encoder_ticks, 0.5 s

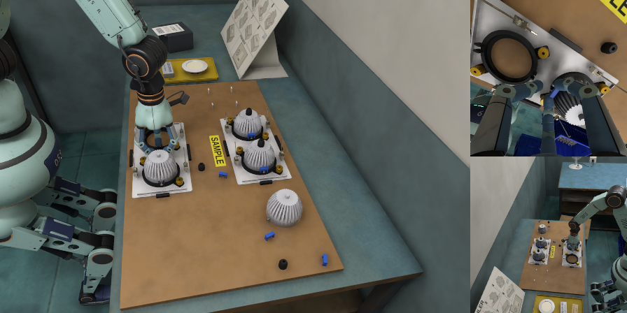R joints 21 15 123 7 34 64, 345 -143 56, -1 0 -100, -2 -100 0, 23, tips 0 -19 146, 17 9 146, -17 9 147. Torso joints 206. Base. Camera 377 -807 637, 19 70 -69, 98 -22 4
2291,2215,3442,2123,2433,2781,23,0,-19,146,17,9,146,-17,9,147,206,0,0,2048

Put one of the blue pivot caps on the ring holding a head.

2290,2227,3444,2125,2418,2780,20,0,-19,146,15,9,146,-15,9,146,206,0,0,2048
